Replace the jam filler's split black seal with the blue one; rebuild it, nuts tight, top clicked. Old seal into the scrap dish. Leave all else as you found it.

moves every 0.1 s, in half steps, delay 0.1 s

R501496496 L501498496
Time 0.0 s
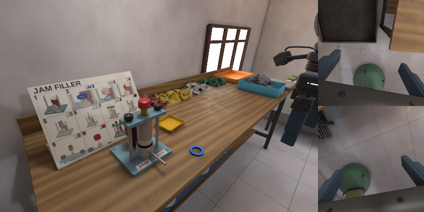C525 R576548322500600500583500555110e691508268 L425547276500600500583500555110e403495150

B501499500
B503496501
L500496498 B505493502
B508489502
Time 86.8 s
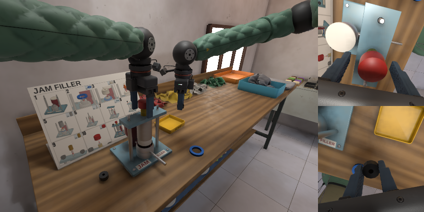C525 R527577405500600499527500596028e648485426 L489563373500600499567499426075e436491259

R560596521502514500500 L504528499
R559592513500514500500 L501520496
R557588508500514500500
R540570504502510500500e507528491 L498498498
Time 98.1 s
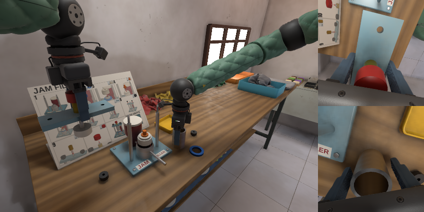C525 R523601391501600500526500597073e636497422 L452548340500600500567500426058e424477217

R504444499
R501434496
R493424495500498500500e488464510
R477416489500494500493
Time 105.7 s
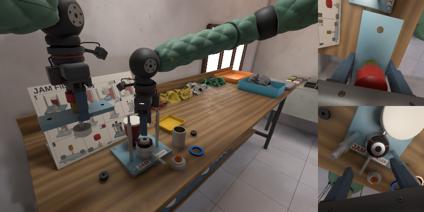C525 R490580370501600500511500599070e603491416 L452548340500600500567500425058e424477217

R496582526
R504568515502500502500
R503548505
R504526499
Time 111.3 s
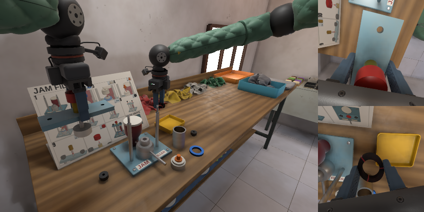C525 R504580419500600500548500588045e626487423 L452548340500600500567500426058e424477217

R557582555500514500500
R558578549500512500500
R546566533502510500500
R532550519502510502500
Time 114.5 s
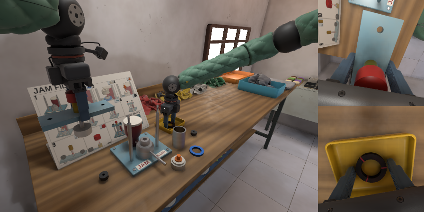C525 R516608430500600500557500582061e632500420 L452548340500600500567500426058e424477217

R511454492500494500500
R523458483500486500469
R546470462500480500500
R568478439500478500500
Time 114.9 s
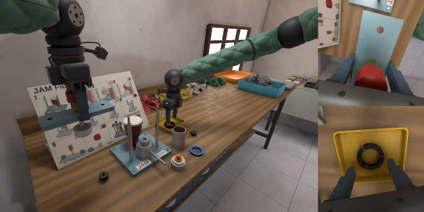C525 R520600426500600500550500586057e638495422 L452548340500600500567500425058e424477217

R582488423500476500500
R583494417500476500500
R574506408498476500500e536500499
R561514400498476500500
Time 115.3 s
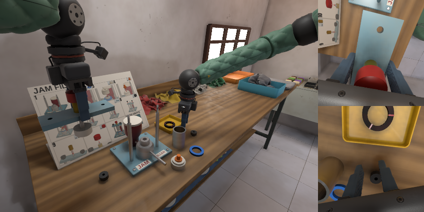C525 R536600409499600501535500594030e652493423 L452548340500600500567500426058e424477217

R540520395500476500500
R525524397500478498500
R512522415500482498500
R506516444498488500500
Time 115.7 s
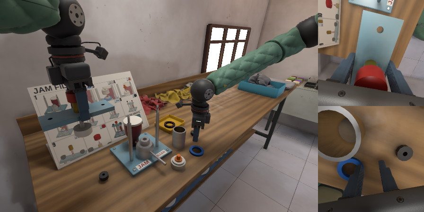C525 R542604389500600501520499598030e652496422 L452548340500600500567500426058e424477217

R504508470498494500500
hold
R502498498
R502498500
hold
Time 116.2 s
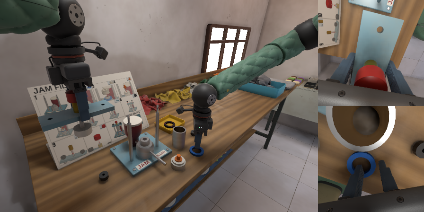C525 R542606385500600500517500599030e652498422 L452548340500600500567500425058e424477217

hold
R502504500
R502514502
R504518503
R504516501
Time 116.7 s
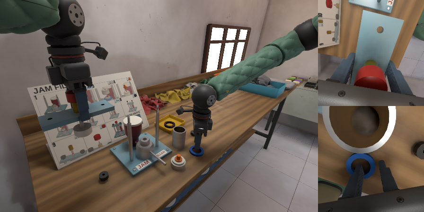C525 R542608385500600500517500599030e651499421 L452548340500600500567500426058e424477217

R502508500
R502502498
hold
R502498498500500500470
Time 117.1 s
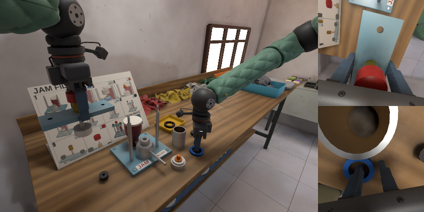C525 R543610386500600500517500599030e651500421 L452548340500600500567500426058e424477217

hold
hold
hold
hold
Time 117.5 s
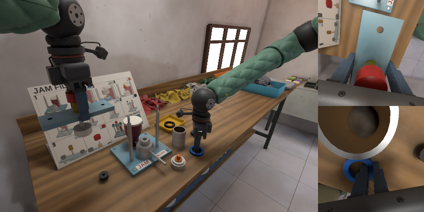C525 R542610386500600500517500599010e651500421 L452548340500600500567500426058e424477217

hold
R500476498
R497454493
R481432479
R463422460500498500500
R448422444500496500500
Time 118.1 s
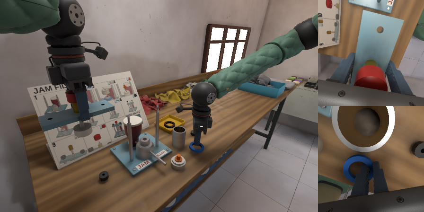C525 R540600383500600500517500599010e649496423 L452548340500600500567500426058e424477217

R437428436
R427436435500498500500
R422444438500498500500
R414446453500496500500
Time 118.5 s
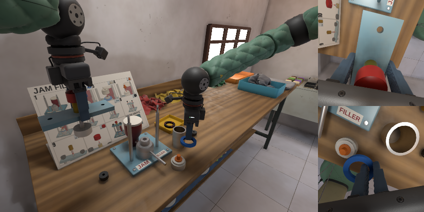C525 R526586371500600500515500599010e633494422 L452548340500600500567500426058e424477217

R408450468
R402458494500498502500
R402470520500498502500
R408488545
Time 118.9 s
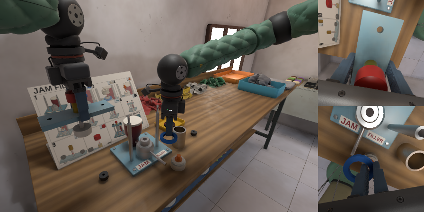C525 R506578366500600500513500599010e615492420 L452548340500600500567500425058e424477217

R421508557500496500500
R442532554
R464548541502498502500
R487550520
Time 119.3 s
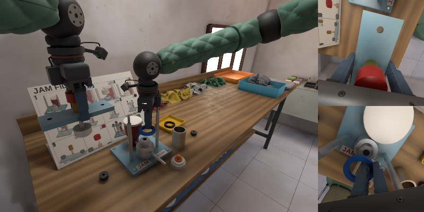C525 R490581377501600499511501599010e606493416 L452548340500600500567500425058e424477217

R499538508
R504522501
R504506499
hold
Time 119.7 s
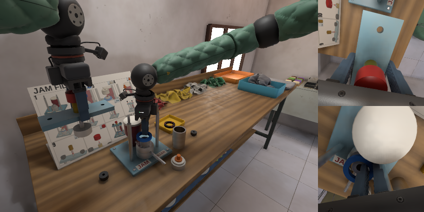C525 R489589379500600500511500599010e605496415 L452548340500600500567500426058e424477217

hold
hold
R504502501
R506506501
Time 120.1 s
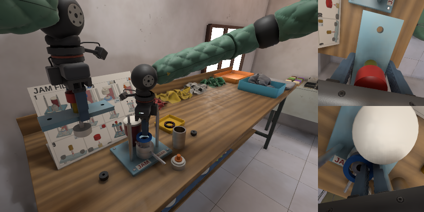C525 R489589379500600500511500599010e605496415 L452548340500600500567500426058e424477217

R506506501
R504504501
R502502500
R502502498
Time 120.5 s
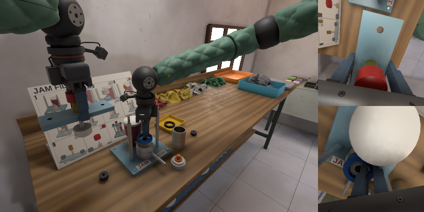C525 R490591379500600500511500599010e606497415 L452548340500600500567500426058e424477217

hold
R502500500
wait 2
R502498500500500500512
hold
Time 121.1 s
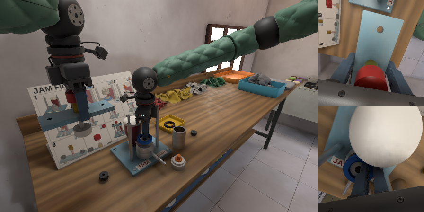C525 R490591379500600500511500599010e605497415 L452548340500600500567500426058e424477217

hold
hold
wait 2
R502494498
R502486498
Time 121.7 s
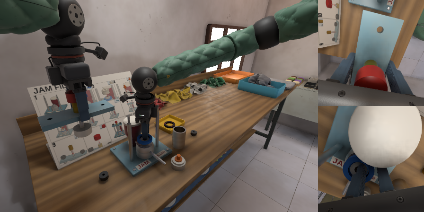C525 R489591379500600500511500599022e605497415 L452548340500600500567500426058e424477217

R503482494500500500522
R502486484
R502492474
R500496472
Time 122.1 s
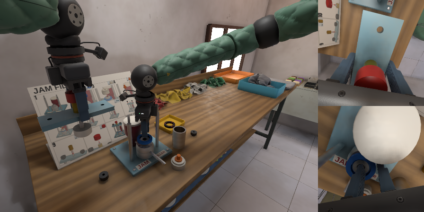C525 R489589377500600500511500599044e605496415 L452548340500600500567500426058e424477217

R501496478
hold
R502500498
R502504500
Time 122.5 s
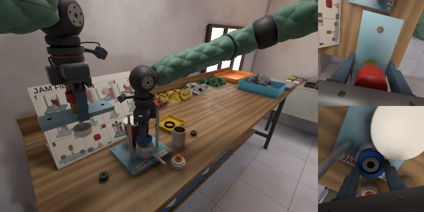C525 R489589373500600500511500599044e604497414 L452548340500600500567500426058e424477217

R504508499
R504510501
R504510501
R504514501
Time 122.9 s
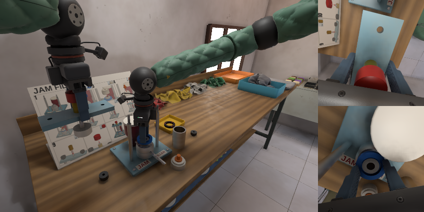C525 R489590373500600500511500599044e603498414 L452548340500600500567500426058e424477217

R502516500
R502520500
R504518501
hold
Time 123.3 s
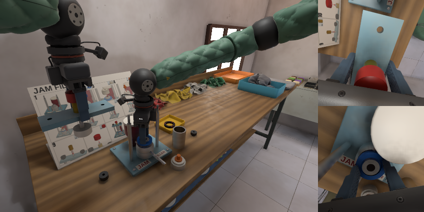C525 R489591373500600500511500599044e603498413 L452548339500600500567500426058e424477217

R504516501
R504520501
R504524501
R504526501
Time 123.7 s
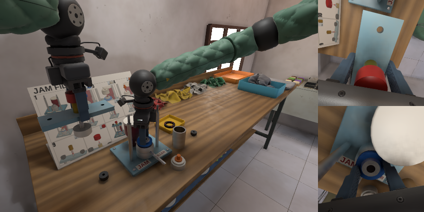C525 R489593373500600500511500599044e603499413 L452548340500600500567500426058e424477217

R504522501
hold
hold
hold
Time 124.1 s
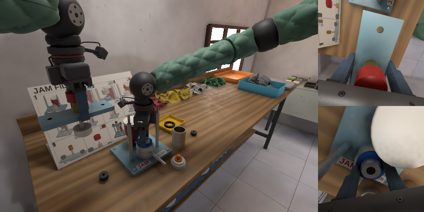C525 R489594373500600500511500599044e603499413 L452548339500600500567500426058e424477217

R504500501
R504478499
R503446490
R503422476500500502526
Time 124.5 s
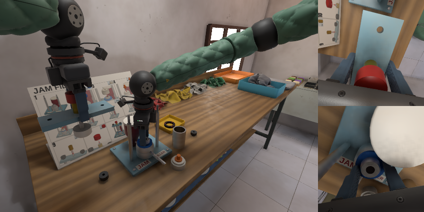C525 R489590373500600500511500599044e603497414 L452549340500600500567500426058e424477217

R511428463
R525450453
R547486456
R567512467
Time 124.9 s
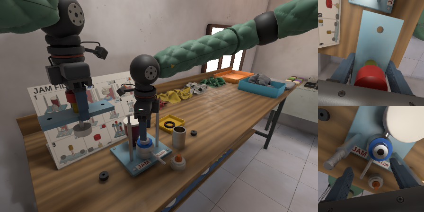C525 R493580364499600500511500599070e605493416 L452548339500600500567500425058e424477217

R586534480
R597544488
R596548494
R588546495500498500500
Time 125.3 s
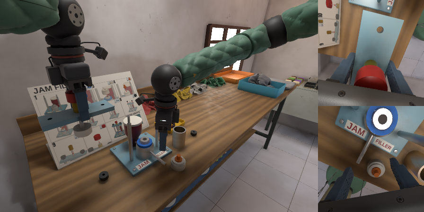C525 R511588362499600500511500599070e619497419 L452548340500600500567500426058e424477217

R565542495
R537534497
R514520498
R506506501
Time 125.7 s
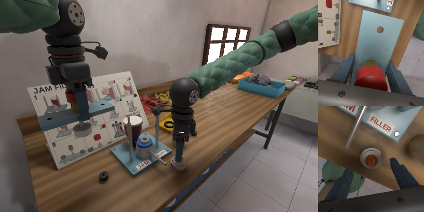C525 R520596361499600500510500599070e625500419 L452548339500600500567500426058e424477217

hold
hold
hold
hold
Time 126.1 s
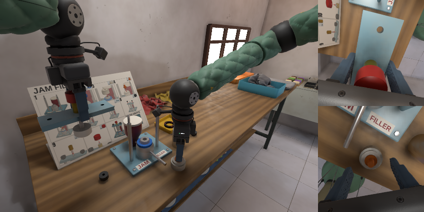C525 R520596361500600500510500599070e625500419 L452548340500600500567500426058e424477217

hold
R504498501
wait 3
R504510499
R505522497
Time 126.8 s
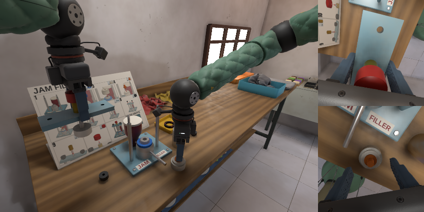C525 R520596361500600500510500599070e626501419 L452548340500600500567500426058e424477217

R505532497
R502534498
R502536498
R502536500
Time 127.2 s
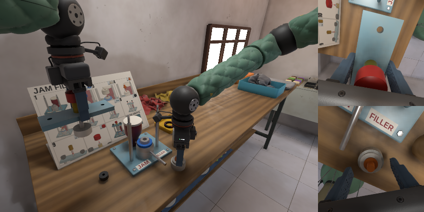C525 R520603361500600500510500599070e625504417 L452548340500600500567500426058e424477217

R502532500
R502526498
R502516498
hold
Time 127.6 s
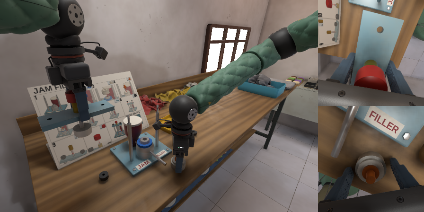C525 R520609361500600500510500599070e624507416 L452548340500600500567500426058e424477217

hold
R504496501500502500460
R504496501500502500460
R502498500500500500460
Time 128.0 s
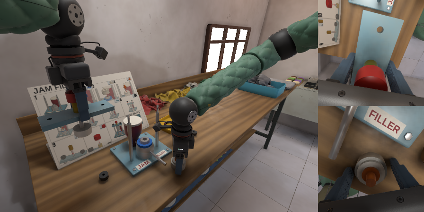C525 R521610361500600500511500599062e624507416 L452548340500600500567500426058e424477217

R502498498500498500460
R502498498500500500490
R502498498500500500490
R502498500500500500490
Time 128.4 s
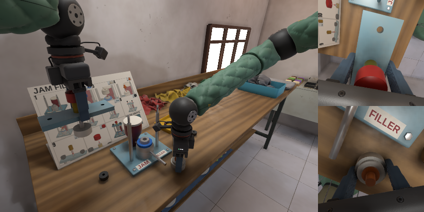C525 R520610361500600500510500599053e624507416 L452548340500600500567500426058e424477217

hold
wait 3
R504480499
R506462499
R514440500
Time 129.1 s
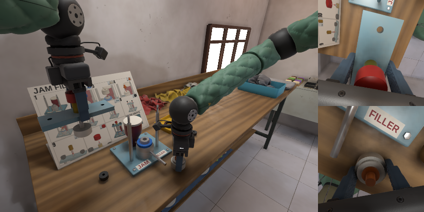C525 R521606361500600500511500599053e625505417 L452548340500600500567500426058e424477217

R522428499
R519424497
R509432493
R487434494
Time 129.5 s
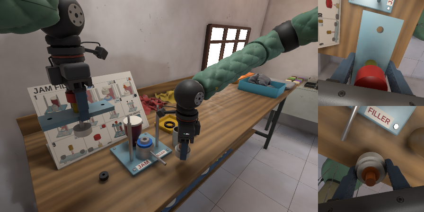C525 R524593360500600500510500599053e628499420 L452548340500600500567500426058e424477217

R468434495
R443440500
R426444505
R415454514
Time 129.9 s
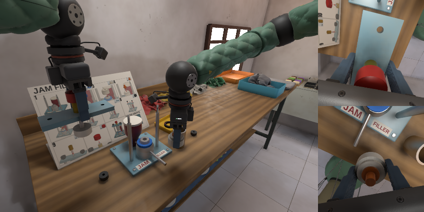C525 R513581360500600500510500599053e619493420 L452548340500600500567500426058e424477217

R409464525
R420484533
R432496538
R450510539
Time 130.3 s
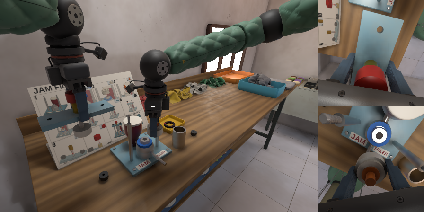C525 R495577367501600500511500599053e608491418 L452548340500600500567500425058e424477217

R463522535
R480536527
R489542519
R499540508
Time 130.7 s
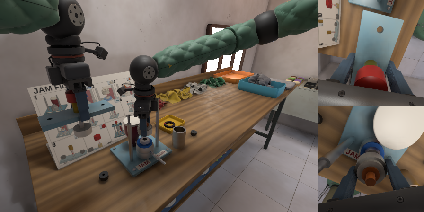C525 R489584373500600500511500599053e604494416 L452548340500600500567500425058e424477217

R502532502
R504518501
hold
hold
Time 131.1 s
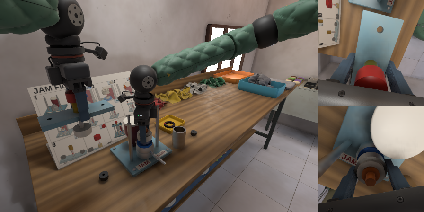C525 R489588373500600500511500599053e604496415 L452548340500600500567500426058e424477217

R502498498
R502502498
R502506498
R504506501
R504506501
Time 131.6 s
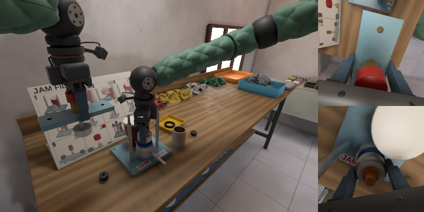C525 R489590373500600500511500599053e603497414 L452548340500600500567500426058e424477217

R502508500
R502508498
R502508498
R504506501
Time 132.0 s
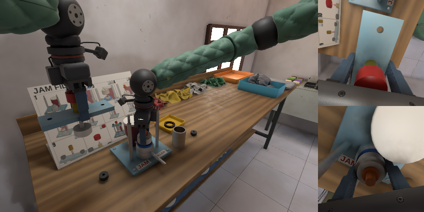C525 R489592373500600500511500599053e603498414 L452548340500600500567500426058e424477217

R504504501
hold
hold
R502496500
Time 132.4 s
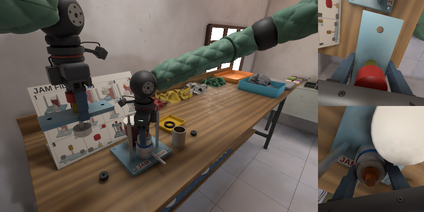C525 R489593373500600500511500599053e603498414 L452548340500600500567500426058e424477217

hold
hold
hold
R504498499500500500513
hold
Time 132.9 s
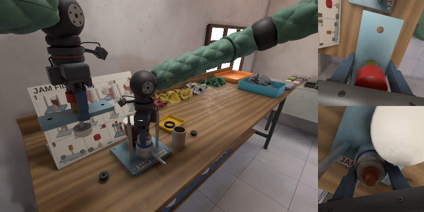C525 R489593373500600500511500599053e603498414 L452548340500600500567500426058e424477217

hold
R502496500
R502490500
R504474499
